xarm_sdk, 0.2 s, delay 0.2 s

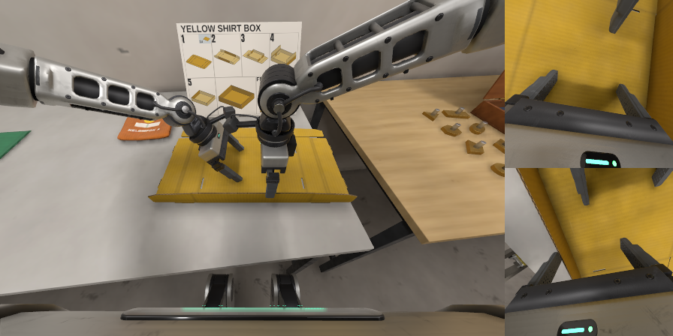R 367 -41 65, 3 0 -100, 100 -1 3, 110. L 442 42 18, 0 -59 -81, -100 1 0, 110. Base. Head 0 52. Camera 113 0 400, 62 0 -78, 0 -100 0
right.set_servo_cartesian([367.5, -40.9, 64.8, 178.4, 0.2, 89.6])
right.set_gripper_position(850)
left.set_servo_cartesian([442.3, 42.1, 18.2, -179.9, -36.1, -90.4])
left.set_gripper_position(846)
base.move(0.0, 0.0, 0.0)
head.move(0.1, 51.5)

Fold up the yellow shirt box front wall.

right.set_servo_cartesian([376.3, -40.8, 65.5, 172.3, 0.1, 89.5])
left.set_servo_cartesian([438.3, 42.1, 2.3, -180.0, -35.1, -91.0])
left.set_gripper_position(850)
base.move(-0.3, 0.0, 0.0)
head.move(0.2, 51.5)
